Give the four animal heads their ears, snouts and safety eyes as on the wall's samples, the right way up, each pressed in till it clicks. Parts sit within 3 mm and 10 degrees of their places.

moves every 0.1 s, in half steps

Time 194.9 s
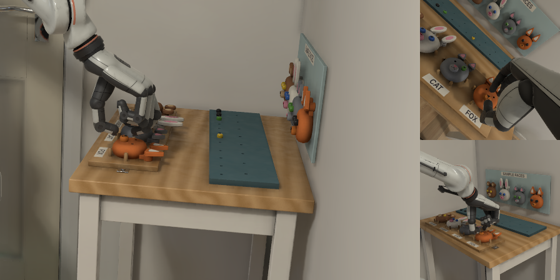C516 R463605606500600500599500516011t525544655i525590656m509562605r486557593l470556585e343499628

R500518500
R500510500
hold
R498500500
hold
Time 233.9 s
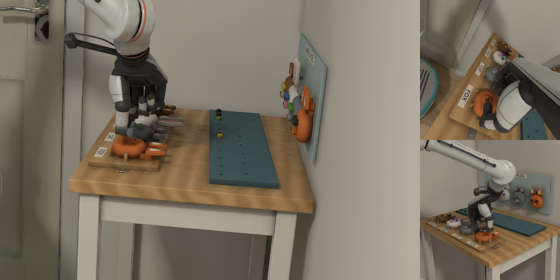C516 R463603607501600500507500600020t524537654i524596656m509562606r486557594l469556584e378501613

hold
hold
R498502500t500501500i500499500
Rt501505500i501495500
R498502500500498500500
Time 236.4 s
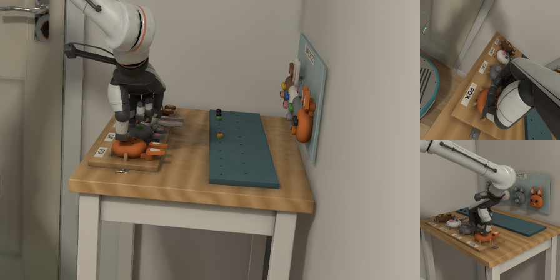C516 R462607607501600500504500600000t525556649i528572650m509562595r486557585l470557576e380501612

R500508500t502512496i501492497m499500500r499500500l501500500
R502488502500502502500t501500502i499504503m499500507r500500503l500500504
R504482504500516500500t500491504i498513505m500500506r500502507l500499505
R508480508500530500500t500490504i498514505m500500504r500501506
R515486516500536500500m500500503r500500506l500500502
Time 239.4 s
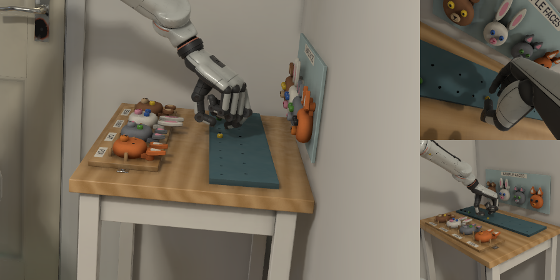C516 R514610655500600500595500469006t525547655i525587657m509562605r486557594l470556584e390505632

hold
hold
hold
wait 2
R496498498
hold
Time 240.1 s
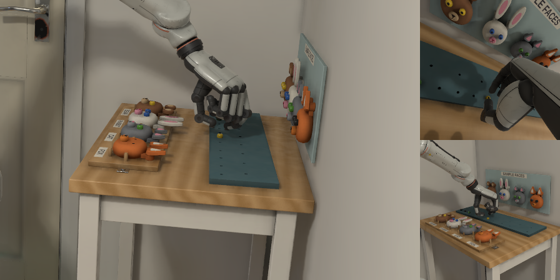C516 R514610655500600500595500468006t525547655i525587657m509562605r486557594l470556584e390505632

R498498498
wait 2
R504502494
R508508490
R506514490
R504514492
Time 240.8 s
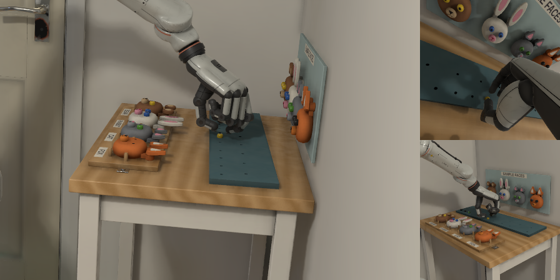C516 R516613653500600500595500468006t525547655i525587657m509562605r486557594l470556584e392505632

R500514496
R498514498
R498508500
hold
hold
Rt500503500i501497500
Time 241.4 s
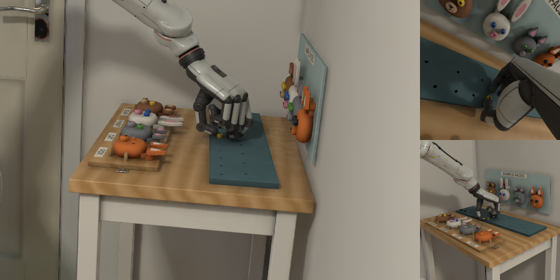C516 R516615653500600500595500468006t525547655i525587657m509562605r486557594l470556584e393506633

Rt500505500i501495500
R500498500i501494500
Rt500499500i500495500
Ri500494500
R498498500i500494500
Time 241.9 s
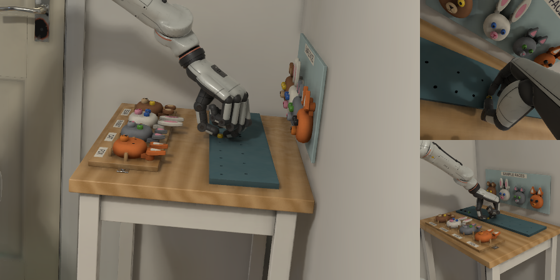C516 R516615653500600500595500468001t524548655i526578657m509562605r486557594l470556584e393506633

R498498500t500501499i500499499
Rt500504498i500499498m500500498r500500498l500500499
Rm500500496r500500496l500501497
R498496498i500498499m500500495r500500496l501501496
R498494498m500500495r500500496l501501496
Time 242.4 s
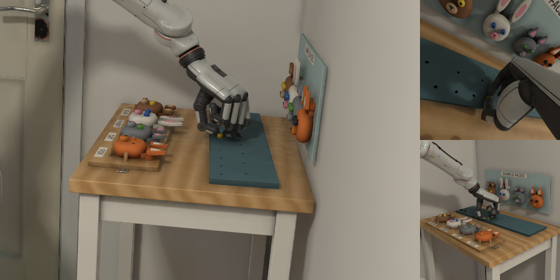C516 R516615653500600500595500468000t524549654i526578657m509562601r486557590l470557581e393506633

R498488500m500500496r500501496
R500482500l500500498
R500476500
R498470500
R490456504
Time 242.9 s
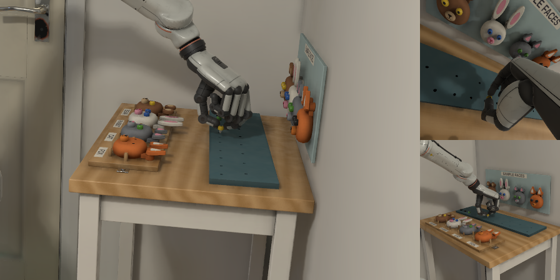C516 R516609653500600500595500468000t524549654i526578657m509562598r486558587l470557578e391505632

R482446515500504500500
R461448537
R442460560500504502500
R429474574500504502500
R425488579500504502500
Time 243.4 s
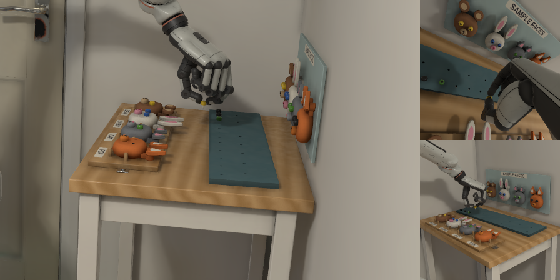C516 R502598668500600500593500465000t524549654i526578657m509562598r486558587l470557578e381502633

R423498579500504502500
R423500579500506502500
R423500579
R423502579500504502500
R427504575500504502500
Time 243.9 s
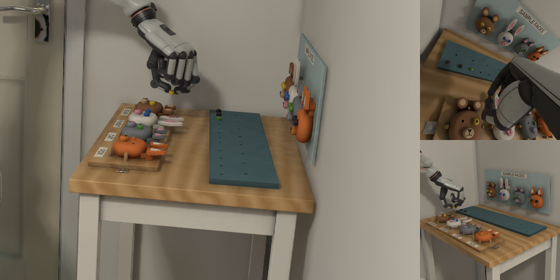C516 R482598689501600500592499460000t524549654i526578657m509562598r486558587l470557578e374500635

R432508568500504502500
R448514552502504504500
R465518535502504504500
R485512517
hold
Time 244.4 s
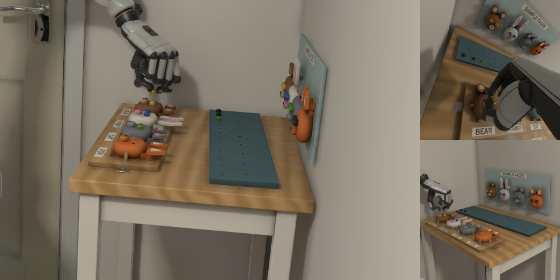C516 R472601700500600500590500457000t524549654i526578657m509562598r486558587l470557578e373501639

hold
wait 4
R500498498
hold
hold
R500510498498500500500
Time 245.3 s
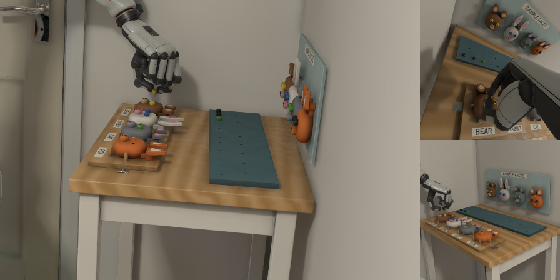C516 R472602700500600500590500457000t524549654i526578657m509562598r486558587l470557578e373501639

R500520498496500500500
R500520498
R498512498
R498510498
R498510498
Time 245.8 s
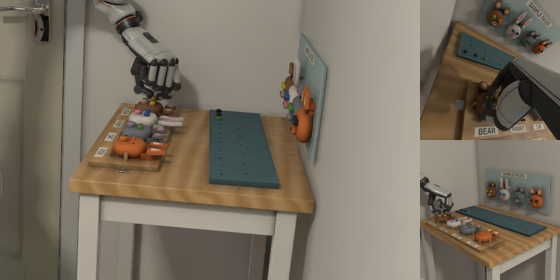C516 R472606700500600498590500457000t524549654i526578657m509562598r486558587l470557578e375502641

hold
R498500498
R498498498
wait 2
Rm500500499r500500499
R498500498t500501500i500499500
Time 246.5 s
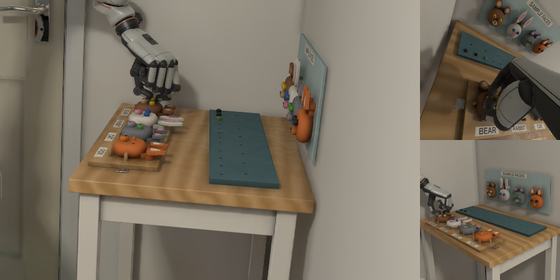C516 R472607699500600498590500457000t524549654i526578657m509562597r486558586l470557578e375502641

R498498498t500499500i500501500m500500501r500500501
R500494498m500500501r500500501
R500488498502500500500t500498500i500502500
R500484496504498500500t500498500i499505500m500500502r500500502l500500502
R498488496t501500500i499505500m500500503r500500503
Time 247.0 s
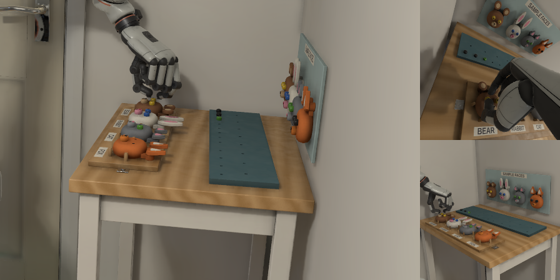C516 R472605699500600500591500458004t524547654i526582657m509562599r486558588l469557579e374501640

Rt500502500m499499505l500500502
Rm499499505r499500503l500500502
Rm500500503r499500503l500500502
Rt500503500i500497500m500501502r500499504l501499504
R498498498t500505500i501495500l501499503
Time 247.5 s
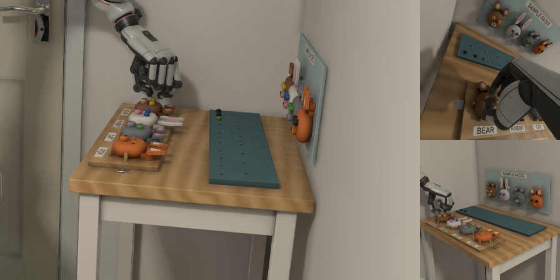C516 R471605699500600500591500458001t524551654i525583657m509562604r486557594l469556584e374501639

R496498498500498498500i501495500
Rt500503500i501494499m500500501
R498500498t500503500i500495499
R498506498t500503500i500495500
R498514498t500504500
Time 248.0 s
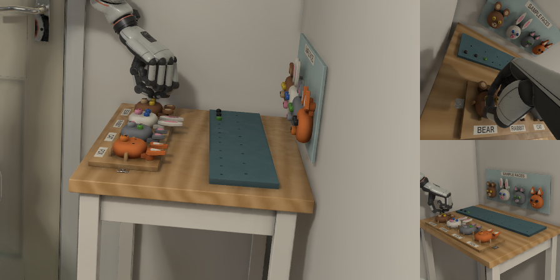C516 R471605699501600500591499459000t524556654i526576657m509562605r486557594l470556585e373501639

R500518498t500504500
R498526498t501504498i501495498m500500499r500500499l500500499
R498532498t502514492i503485491m500500496r500500496l501501497
R496534498t504524486i505476485m500499495l501501496
R496532498t505526485i505474484m500500495r500500496l501501496
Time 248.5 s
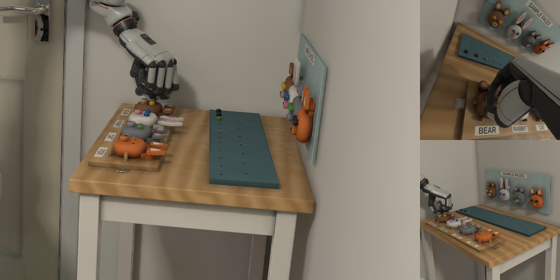C516 R471607700502600501591499459000t524559651i528573653m509561601r486557591l470556581e374501639

Ri504476486m500500495r500500496l501501496
Rm500500496r500500496
Rt501497503i499502504m499500507r500500505l500498505
R496526496t501493503i498509504m500500504r500499504l500499503
R496508498t501488503i498514504m500500503l500499502
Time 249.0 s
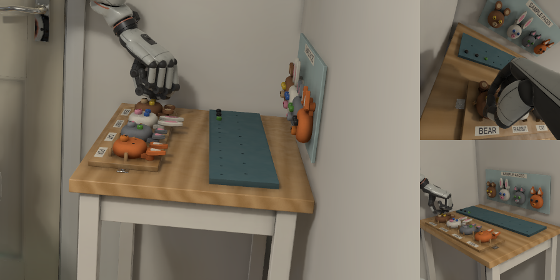C516 R471607700501600501591499459000t524557651i527575653m509561602r486556592l470556582e374501639

R498486498t501488504i498512504m500501503r499501502l500500503
R510476496498498502500t500488504i498511503l500500503
R528476495500496500500t500496501i499503500
R550488494500496500500t500501500i499500500
R570492494500496500500i500498500
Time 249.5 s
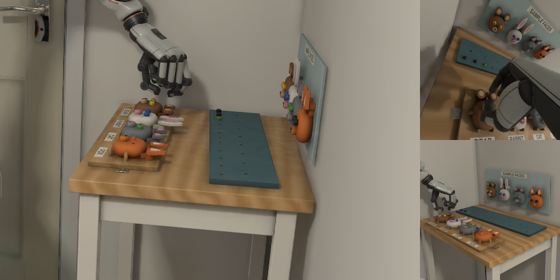C516 R479603699500600500592500462008t525546655i525588657m509562605r486557594l470556585e376502640

R584496493500496500500i500499500
R592498491502496498500
R594500491502496498500
R594504491500496498500
R588512493500494496500
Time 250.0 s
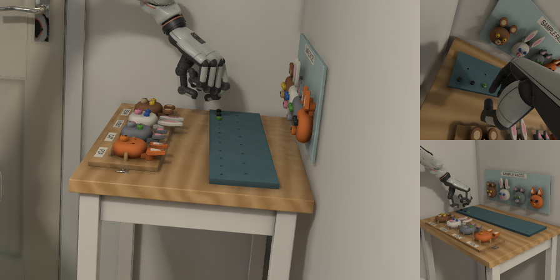C516 R504604697499600499594501465006t525547655i525587657m509562605r486557594l470556585e390507646

R576522493
R548528494502496496500
R526528495502496496500
R508516498
hold
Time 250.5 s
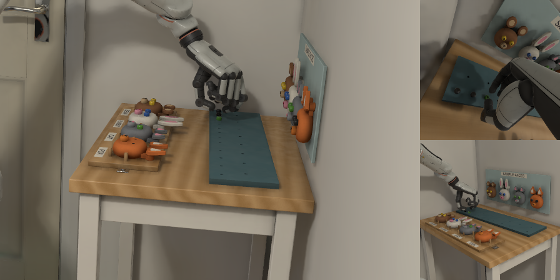C516 R514610696500600500595500468006t525547655i525587657m509562605r486557594l470556585e399512649

R498498500
R500498500500500500500
hold
hold
R504502494
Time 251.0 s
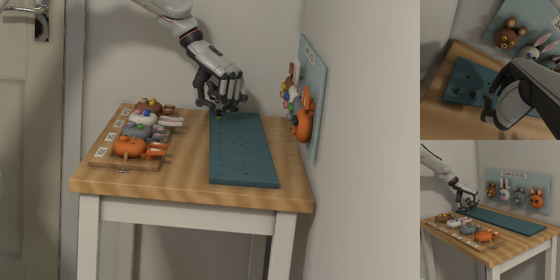C516 R514610696500600500595500469006t525547655i525587657m509562605r486557594l470556585e399512649

R508508492
R508512492
R504514496
R502514498
R500514498
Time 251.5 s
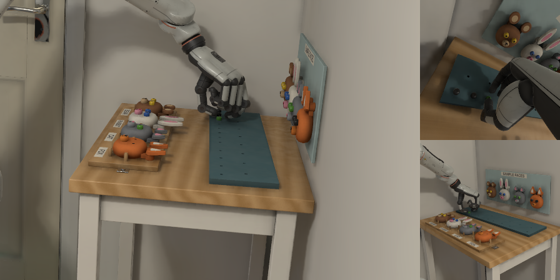C516 R516614695500600500595500468006t525547655i525587657m509562605r486557594l470556585e400514649

hold
R498500498
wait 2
Rt500502500i501497500
Rt500504500i501495500
R498498500i501495500
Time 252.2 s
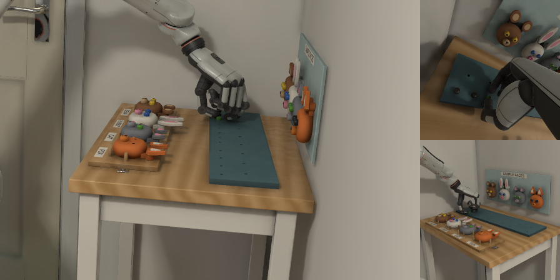C516 R516615695500600500595500468003t525549655i526585657m509562605r486557594l470556585e401514649

Rt500504500i500494500
Ri500495500
Rt499498500i500494500
Rt500500499i500498499
Rt500502498i500498498m500500497r500500497l501500498
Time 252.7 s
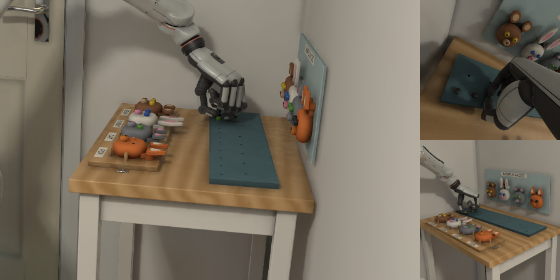C516 R516615695500600500595500468000t524549655i526578658m509562605r486557594l470556585e401514649

Rm500500495r500500496l501500496
Rt501504499i501497499r500500496
R498494498m500500496r500501496l500501497
R498488498m500500497r500501497l500501497
R500482498r500501497
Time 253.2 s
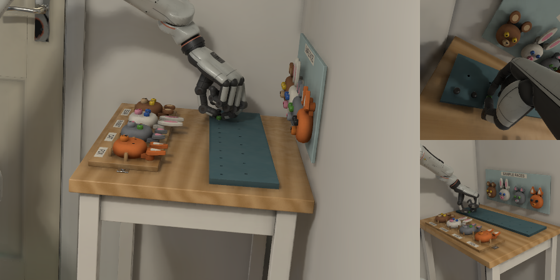C516 R515614695500600500595500468000t525550655i526579658m509562598r486558588l469557579e400513649

R500476498
R498470498
R494458492
R485448482500502500500
R467448459500504500500
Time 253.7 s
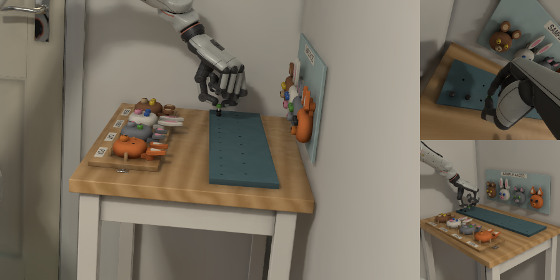C516 R514604694500600500595500468000t525550655i526579658m509562598r486558586l469557578e397511647

R450458438
R437472424500502500500
R433488418500504502500
R433498418500504502500
R433500418498504502500
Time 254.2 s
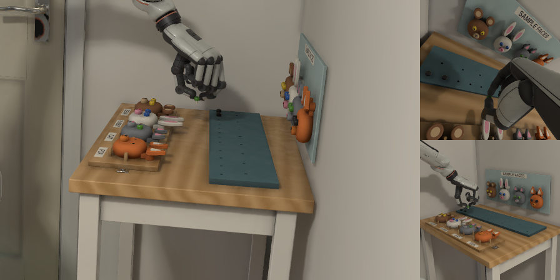C516 R498598674501600501594499465000t525550655i526579658m509562598r486558586l469557578e379501634

R431500416498504502500
R431498416
R431500416498504502500
R433500416498504502500
R437502422498504502500
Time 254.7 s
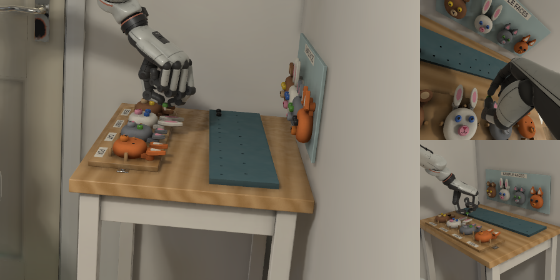C516 R480599652501600501593499462000t525550655i526579658m509562598r486558586l469557578e357498622

R442506430
R454514446498504502500
R471516463
R485512482
hold
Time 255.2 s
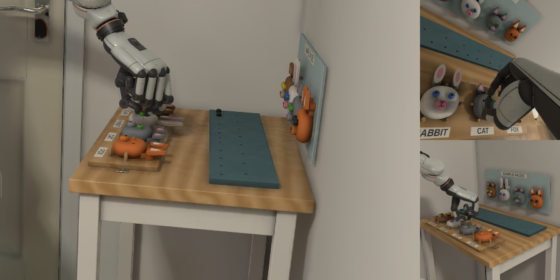C516 R469601639501600500592500460000t525550655i526579658m509562598r486558586l469557578e345499619

hold
hold
hold
hold
R500510498500502498500
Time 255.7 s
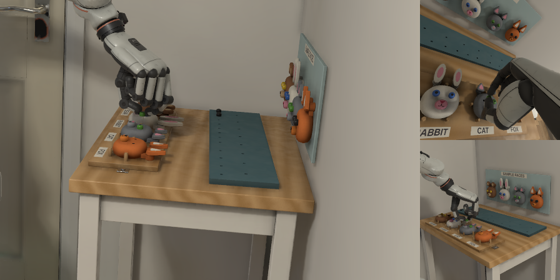C516 R469602639500600500592500460000t525550655i526579658m509562598r486558586l469557578e345499619

R500520498
R500520500498500498500
R500512500
R500510500
R500510500
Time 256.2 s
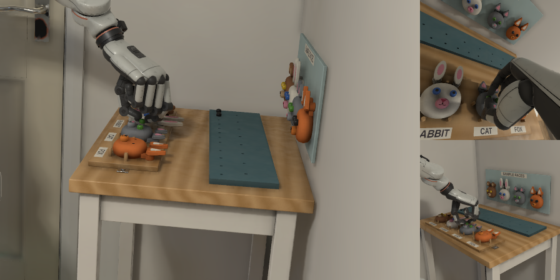C516 R469606639501600499591498459000t525550655i526579658m509562598r486558586l469557578e347499619

R500508500
hold
hold
R500500498t501503499i500498499m500500499
Rt500501500i500499500
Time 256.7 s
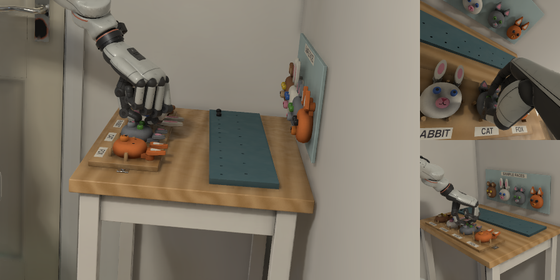C516 R469607639502600499591498459000t525550655i526579658m509562597r486558586l469557578e348499619

Rt500499500i500501500m500500501
R500496500t500498500i500502500m500500501
R500490500502500502500t500497500i500503500
R500484500t500497500i500505500m500500501r500500501l500500501
R500488498502500502500t500500499i499504499m500500503r500500503l500500502
